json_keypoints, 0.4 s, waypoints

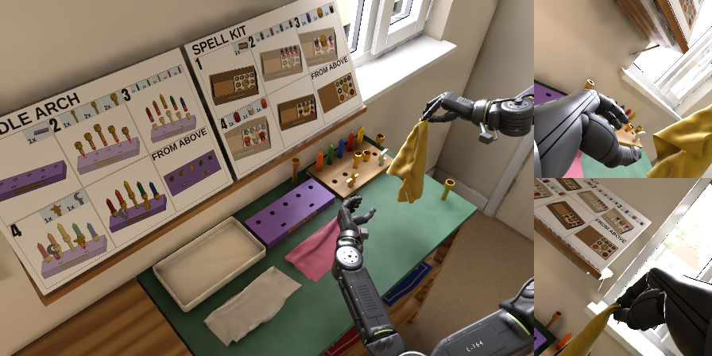R 527 17 392, 59 18 -79, 78 14 61, 0, tips 12 37 104, 18 42 106, 3 41 106, -11 38 102, -24 40 92. L 529 205 191, -1 -100 -9, -100 1 -1, 35, tips 13 -16 105, 18 -63 105, 3 -63 105, -11 -64 102, -23 -65 92. Base. Camera 120 905 1091, 53 -45 -72, -65 -76 0
{"right": {"points": [456.1, -5.6, 486.4, 518.8, 15.1, 385.7, 534.4, 17.9, 398.0], "thumb": [11.9, 37.5, 103.7], "index": [18.3, 42.1, 105.5], "middle": [2.6, 40.5, 106.4], "ring": [-11.0, 38.0, 101.7], "little": [-23.6, 40.0, 91.9]}, "left": {"points": [530.4, 324.1, 201.3, 501.6, 204.9, 190.7, 556.4, 204.2, 191.0], "thumb": [12.6, -15.7, 104.8], "index": [17.6, -63.1, 105.5], "middle": [3.1, -63.2, 105.2], "ring": [-11.0, -63.7, 102.2], "little": [-23.1, -65.0, 92.0]}, "base": [0.0, 0.0, 0.000]}

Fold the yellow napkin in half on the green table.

{"right": {"points": [460.4, 5.2, 475.6, 521.2, 25.8, 373.7, 537.0, 28.4, 385.7], "thumb": [18.9, 75.5, 76.7], "index": [14.2, 17.7, 91.7], "middle": [5.6, 25.4, 96.9], "ring": [-11.0, 37.9, 101.6], "little": [-23.5, 40.0, 91.9]}, "left": {"points": [529.4, 330.7, 210.3, 502.7, 212.1, 192.6, 555.7, 211.9, 193.2], "thumb": [12.6, -16.7, 104.8], "index": [17.6, -62.1, 105.4], "middle": [3.2, -62.2, 105.1], "ring": [-11.0, -62.7, 102.2], "little": [-23.2, -64.0, 92.0]}, "base": [0.0, -0.1, 0.000]}
